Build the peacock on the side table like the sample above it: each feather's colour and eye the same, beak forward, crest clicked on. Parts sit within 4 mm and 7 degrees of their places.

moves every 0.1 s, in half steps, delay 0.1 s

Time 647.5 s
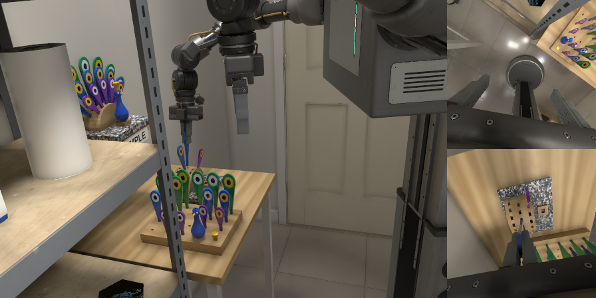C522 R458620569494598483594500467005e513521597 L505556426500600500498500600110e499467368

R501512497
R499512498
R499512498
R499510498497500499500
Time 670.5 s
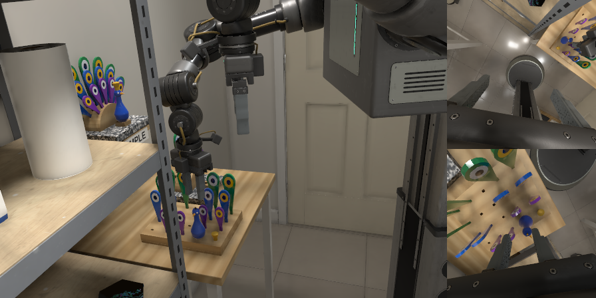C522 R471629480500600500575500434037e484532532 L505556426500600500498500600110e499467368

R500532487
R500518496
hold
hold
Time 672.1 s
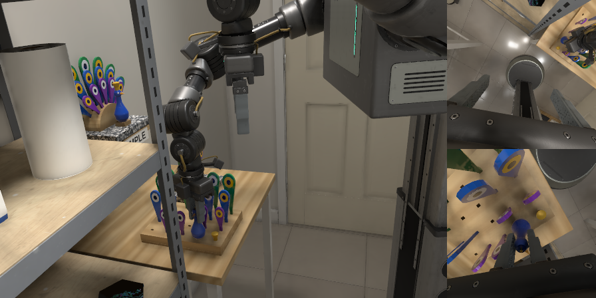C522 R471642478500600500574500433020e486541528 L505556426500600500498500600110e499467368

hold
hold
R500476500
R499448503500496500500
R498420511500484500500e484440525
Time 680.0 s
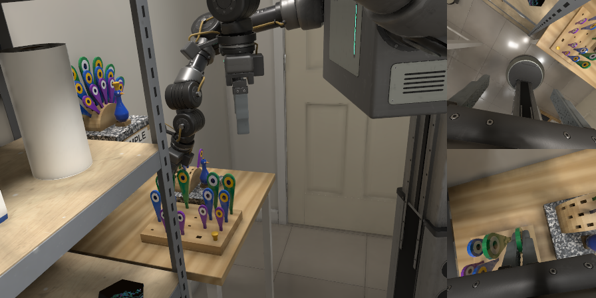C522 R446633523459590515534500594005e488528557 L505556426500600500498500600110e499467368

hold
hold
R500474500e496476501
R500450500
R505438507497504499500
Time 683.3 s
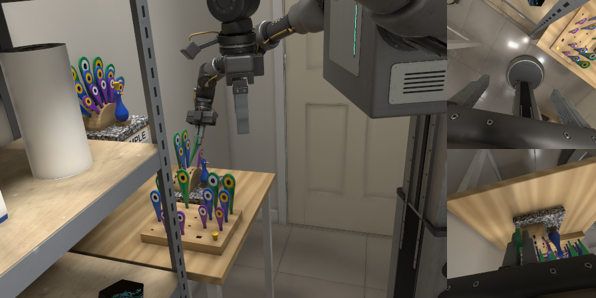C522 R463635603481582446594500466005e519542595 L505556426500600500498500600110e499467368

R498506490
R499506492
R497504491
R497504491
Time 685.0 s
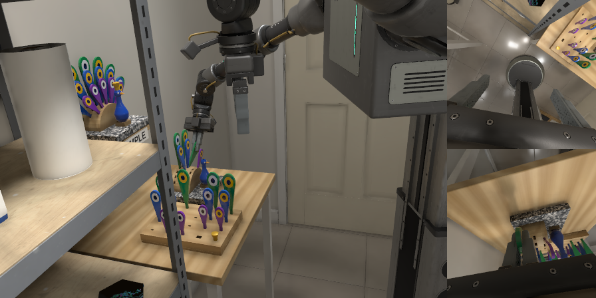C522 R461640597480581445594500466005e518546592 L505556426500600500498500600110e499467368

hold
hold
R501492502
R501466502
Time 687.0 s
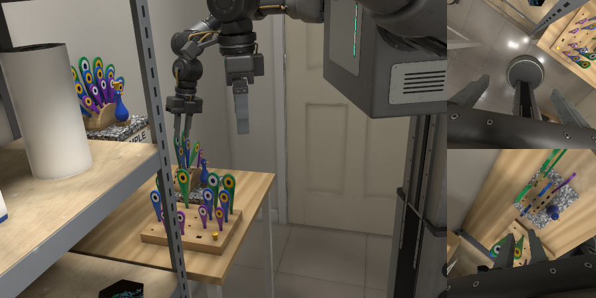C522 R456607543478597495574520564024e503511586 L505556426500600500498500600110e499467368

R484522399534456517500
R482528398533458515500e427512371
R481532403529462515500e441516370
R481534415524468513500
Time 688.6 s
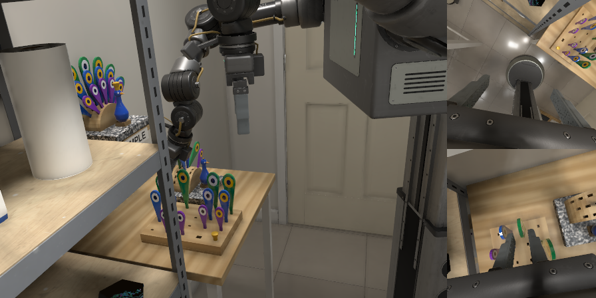C522 R446625511458590515534500594024e485524547 L505556426500600500498500600110e499467368

R483538506
R489526504
R494512502
hold
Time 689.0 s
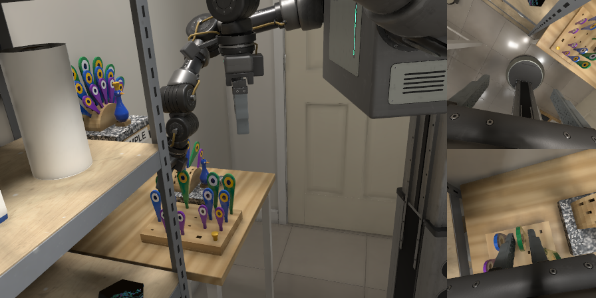C522 R442632512459590515534500594024e485529547 L505556426500600500498500600110e499467368

hold
R500500500500500500476
hold
hold
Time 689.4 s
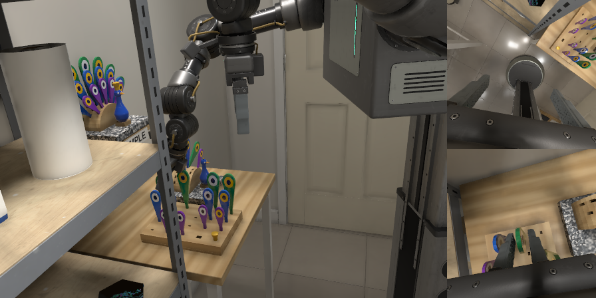C522 R442632512458590515534500594013e485529547 L505556426500600500498500600110e499467368

hold
hold
hold
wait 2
R500472500
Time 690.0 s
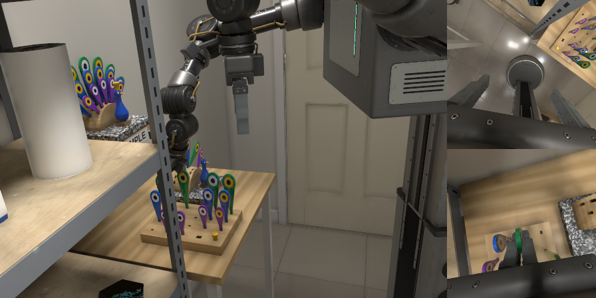C522 R442632512458590515534500594005e485529547 L505556426500600500498500600110e499467368

R501444502
R506416511500502500500e496436518
R513406523497506499500
R517408547494516496500
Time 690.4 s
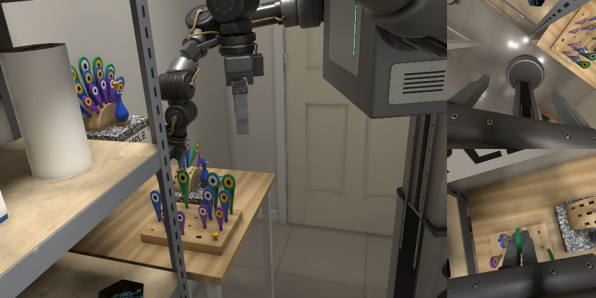C522 R443617514458590515535501593005e485517551 L505556426500600500498500600110e499467368

R524422570489524493500
R528434588486532492500
R531442595484534491500
R530450598483536489500e550460595
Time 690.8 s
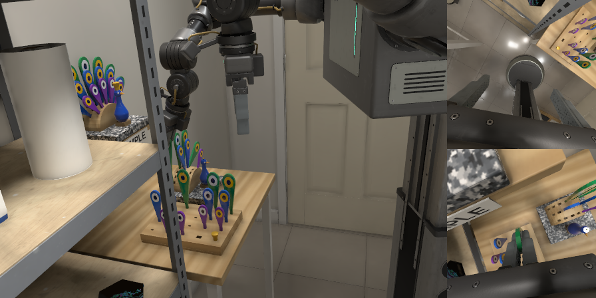C522 R449603530466593514553507584005e492507569 L505556426500600500498500600110e499467368

R530456600481538490500
R530462600481540490500
R529466602481540490500
R528472605481540490500
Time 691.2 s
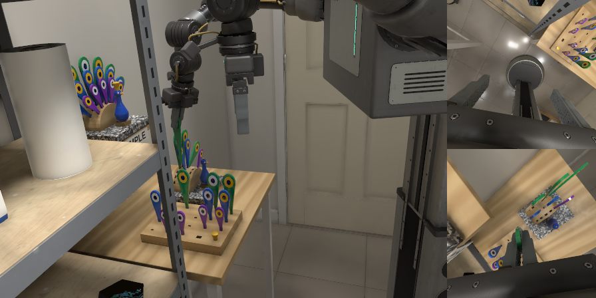C522 R455595551475597509575513565005e505502589 L505556426500600500498500600110e499467368

R526478605481540490500
R524480606481542490500e571496565
R522484607481542490500e568496556
R522490605482540492500e562502547
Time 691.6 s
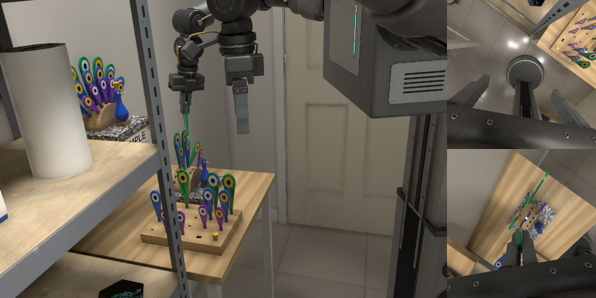C522 R460591573484599501591515538005e520502602 L505556426500600500498500600110e499467368

R519496608482540492500e555508539
R515506605481540490500
R510518603481540490500
R502542587482538492500
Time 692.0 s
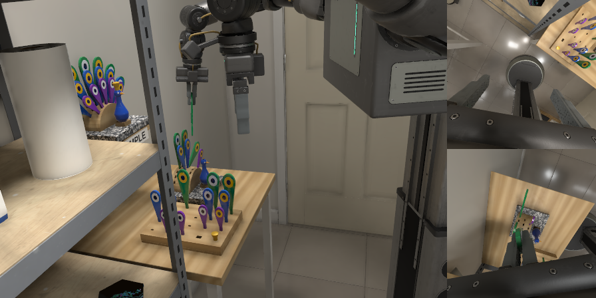C522 R464592594489599491599511509005e529504608 L505556426500600500498500600110e499467368

R492564565485536493500
R486586525485536493500
R484596491485536493500
R488594468486532492500
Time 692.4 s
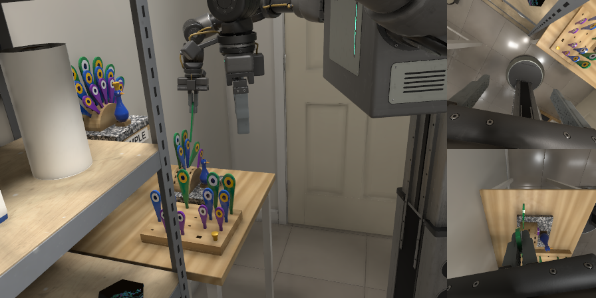C522 R462608602492598482598505481005e524514605 L505556426500600500498500600110e499467368

R489578459490526495500
R494560462492518496500
R495544470493512498500
R498522482
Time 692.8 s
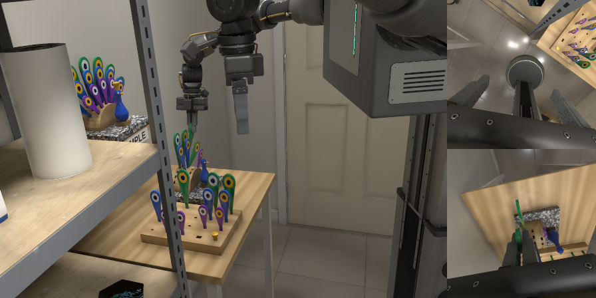C522 R460622595492597477595500467005e520523602 L505556426500600500498500600110e499467368

hold
R499500498
hold
hold
R501504497
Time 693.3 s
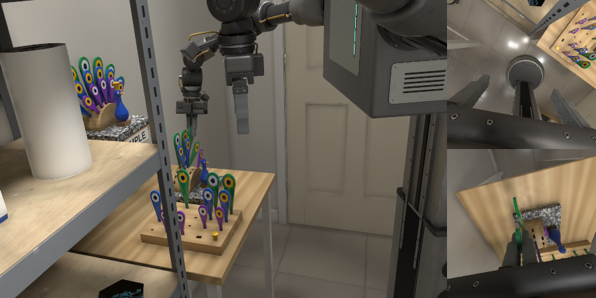C522 R460623594491597476594500467005e520524601 L505556426500600500498500600110e499467368

R500506494500502500500
R499508492
R498508494
R498508494
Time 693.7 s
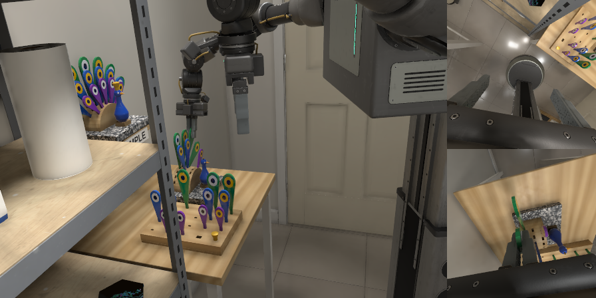C522 R460624592491597476594500466005e519525601 L505556426500600500498500600110e499467368

R497508492
R499508492
R499510492
R497510492498500501500
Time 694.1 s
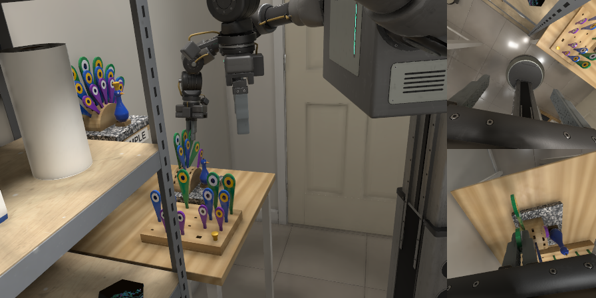C522 R459626591491597476594500466005e519526600 L505556426500600500498500600110e499467368

R498510494
R498508494
R498508494
R498510494498500501500
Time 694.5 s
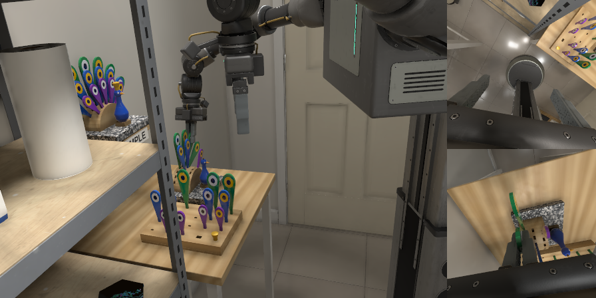C522 R459628590491596475594500466005e518527599 L505556426500600500498500600110e499467368

R498508494
hold
R500500500
hold
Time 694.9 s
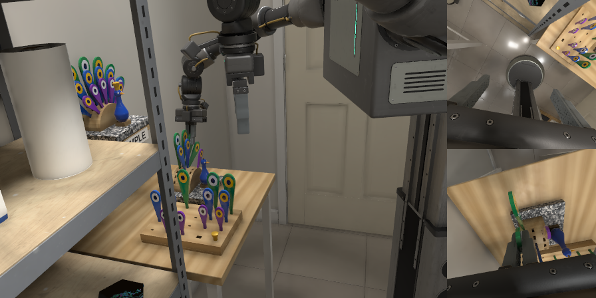C522 R459629589491596474594500466005e518528599 L505556426500600500498500600110e499467368

hold
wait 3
R500500500500500500510
R500500500500500500509
hold
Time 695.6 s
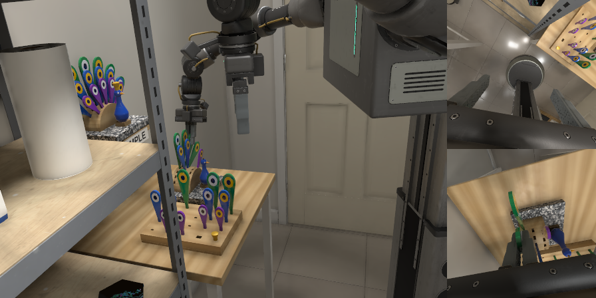C522 R458629589491596474594500466007e518528599 L505556426500600500498500600110e499467368

hold
R500492500
R500468500
R500442500
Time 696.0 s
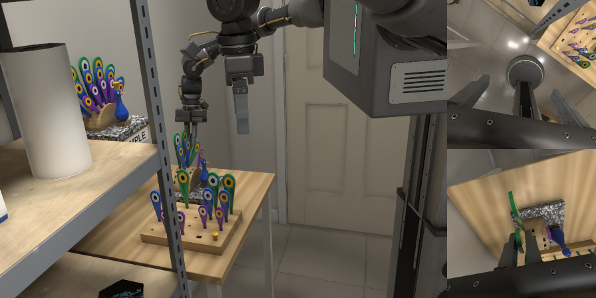C522 R458628589491596474594500466014e518527600 L505556426500600500498500600110e499467368

R501418497503496501500
R502408489504492500510
R500414466508482504500
R499430439513472506500
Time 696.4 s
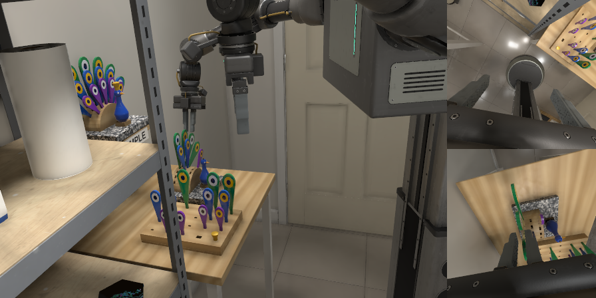C522 R459612588491597476595502470016e522517604 L505556426500600500498500600110e499467368

R496454414518464508500
R494472402521458509500e468474478
R493488394522454509500
R491498395523450511500
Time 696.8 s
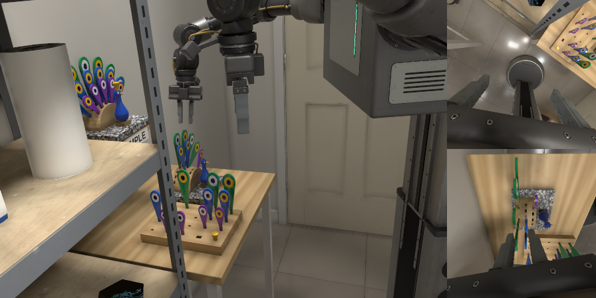C522 R457603570489598486599510497024e516512600 L505556426500600500498500600110e499467368

R490508393526448512500
R488516398526448512500
R485522395526446512500
R483526397526446512500e432502414
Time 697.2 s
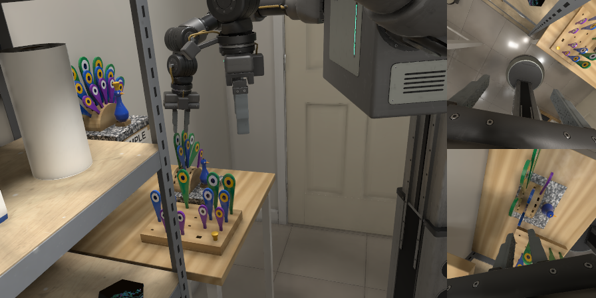C522 R455605549484599500592515536024e503513586 L505556426500600500498500600110e499467368

R482530400526448512500
R482534398526448514500
R480538401524450513500
R480542401524450513500
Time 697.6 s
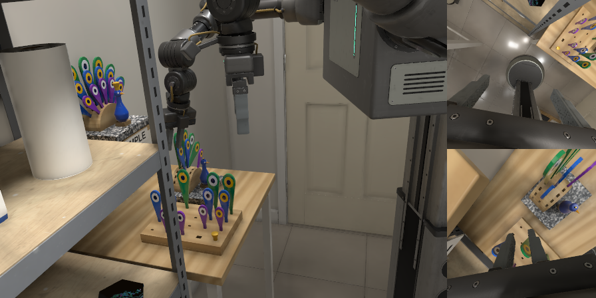C522 R451611528474596510571512569024e490516566 L505556426500600500498500600110e499467368

R479544403521454511500
R481546407521458509500
R480544416516466509500e481530403
R481540432512474508500
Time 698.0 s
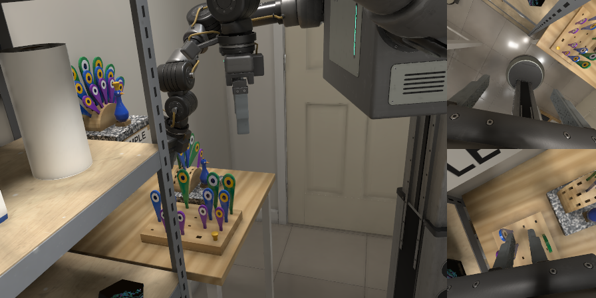C522 R446621508463592515544503590024e484523544 L505556426500600500498500600110e499467368

R484534457508484505500
R489530481505490502500
R492516496
R498506501
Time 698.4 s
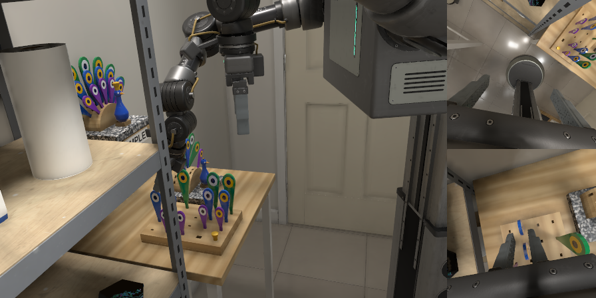C522 R443628500459590516534499594024e483527536 L505556425500600500498500600110e499467368

hold
hold
R494512502
R487526505
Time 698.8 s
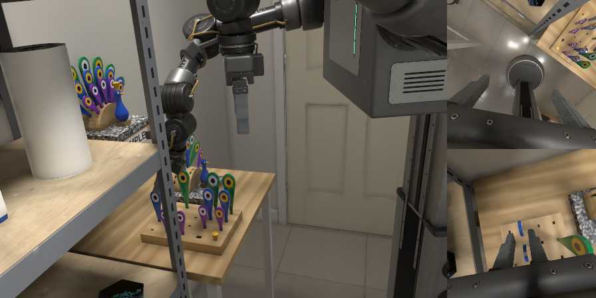C522 R443628500459590515534500594024e484528536 L505556426500600500498500600110e499467368

R483536506
R483538506
R487530505
R491520503
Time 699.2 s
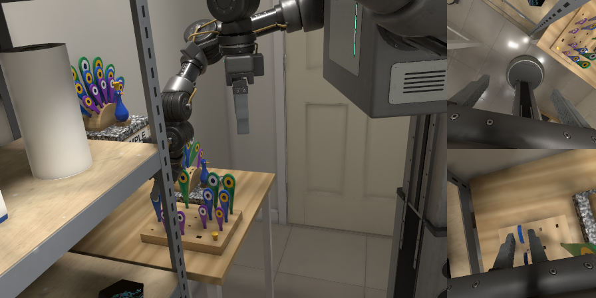C522 R439635502459590515534500594024e485533535 L505556426500600500498500600110e499467368

R496510501
hold
hold
R498500501498500501476
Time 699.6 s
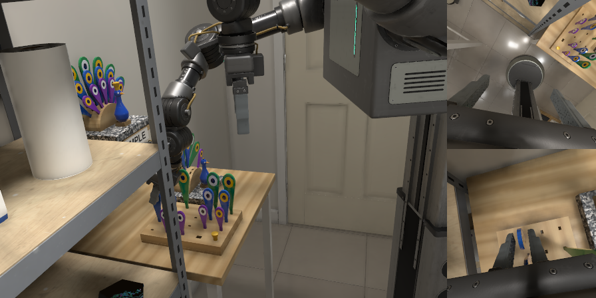C522 R439637502459590515534500594024e485534535 L505556426500600500498500600110e499467368

hold
hold
hold
hold
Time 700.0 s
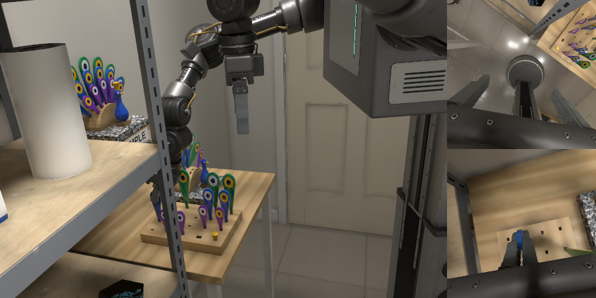C522 R438637502459590515534500594005e485534535 L505556426500600500498500600110e499467368

hold
R502474499
R503444501
R504416505
R507406512e491426529
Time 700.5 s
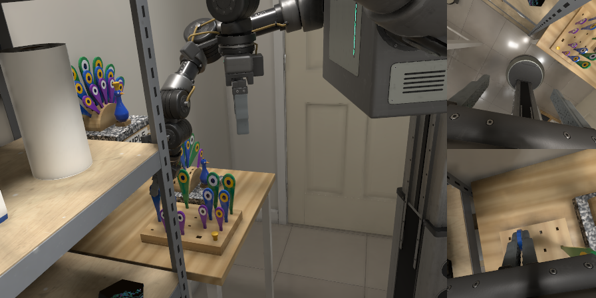C522 R439628502458590514534501594005e484527538 L505556426500600500498500600110e499467368

R516406532
R526412552499504498500
R531432572492514495500
R531446589486526490500
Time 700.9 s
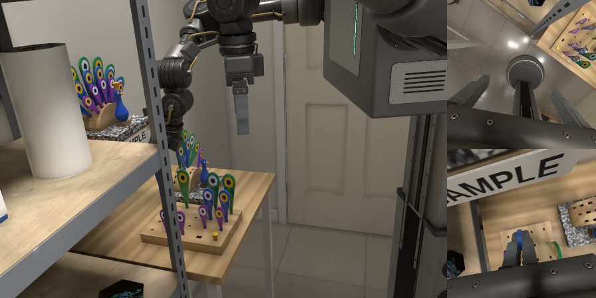C522 R443610511460590514538503593005e485513551 L505556425500600500498500600110e499467368

R532464597481534488500
R531472602479536489500
R531480602476538487500e554484610
R531486602476540487500e560488604
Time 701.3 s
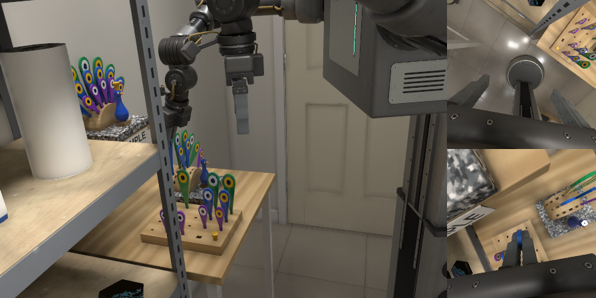C522 R450604532470595509560512579005e494509574 L505556426500600500498500600110e499467368

R532492603476542487500e566494599
R532496603474542488500
R529500602474542488500
R529504602474542486500
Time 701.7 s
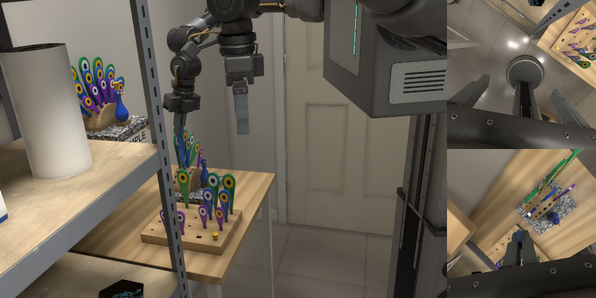C522 R456602553479598499582518555005e509509593 L505556426500600500498500600110e499467368

R531508602474542486500
R530510600474542488500
R530512598474544488500
R530514598474544488500
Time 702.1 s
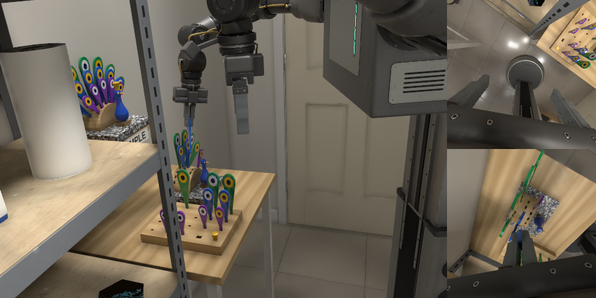C522 R463605573486598485596518524005e524512606 L505556426500600500498500600110e499467368

R528520598476542487500
R525526597476540487500
R523536592477538489500e525518514
R518546583479538489500e509520501
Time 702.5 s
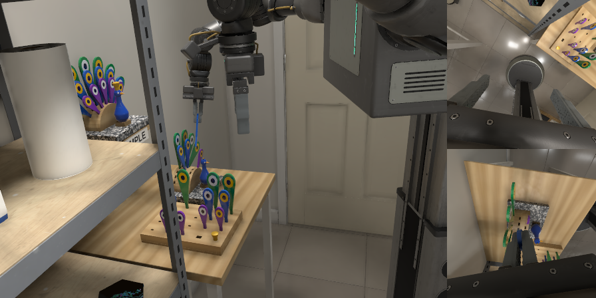C522 R468610593488595472599511493005e533516611 L505556426500600500498500600110e499467368

R508562557481536490500
R498574524482530492500
R491576488487524494500
R488566466490518495500
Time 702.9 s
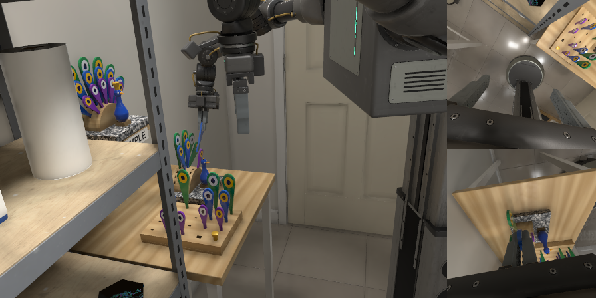C522 R469624600487592463595502470005e529525608 L505556426500600500498500600110e499467368

R487550458495510498500
R489532466
R495514481
R497504492
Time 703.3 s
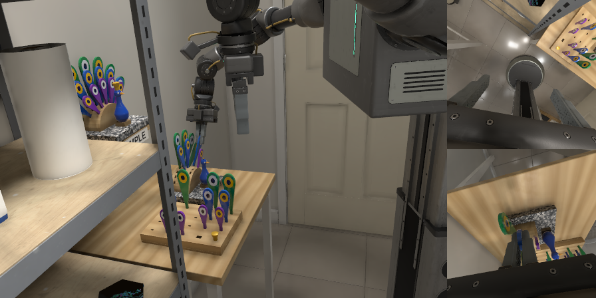C522 R466632593486591461594500466005e526530605 L505556426500600500498500600110e499467368

hold
hold
hold
R500502496
R501504491
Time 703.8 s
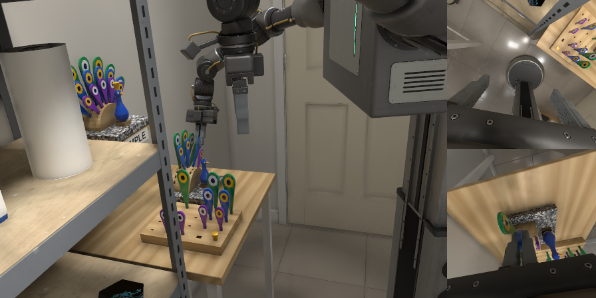C522 R466632593486591461594500466005e526530605 L505556426500600500498500600110e499467368

R500506489
R499506492
R497506492
R497508491
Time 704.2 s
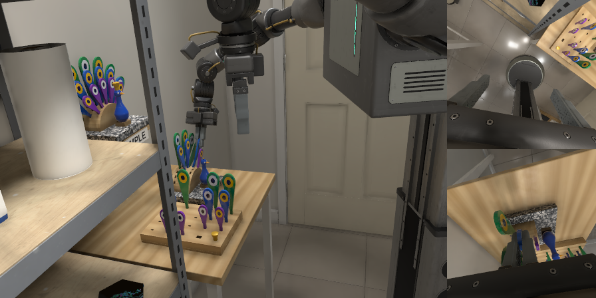C522 R466633591486591461594500466005e526531604 L505556426500600500498500600110e499467368

R496508489498500501500
R497508491
R497508491
R497510491498500501500
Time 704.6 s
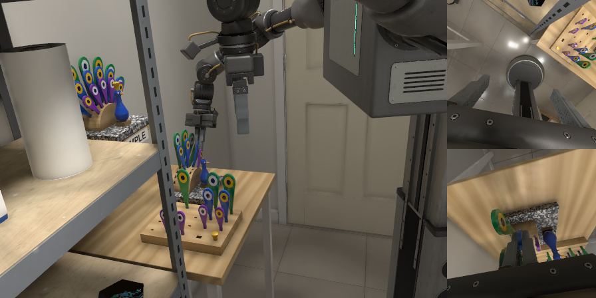C522 R465635589485591460594500466005e525533603 L505556426500600500498500600110e499467368

R499508492
R497508492498500501500
R497508492
R498506494
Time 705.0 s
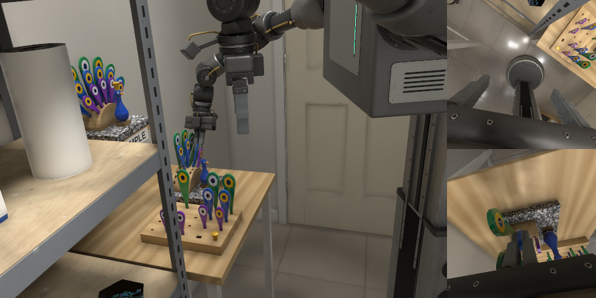C522 R465637588485590459594500466005e524534602 L505556426500600500498500600110e499467368

R499502498500500500500
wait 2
R499502498500500500510
R499502498500500500509
hold
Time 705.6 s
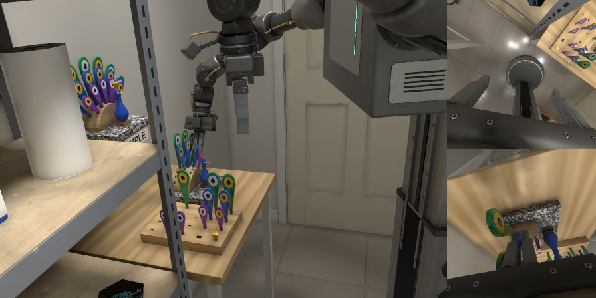C522 R465637587485590459594500466015e524535602 L505556426500600500498500600110e499467368

hold
R502490499
R502466499
R501442502
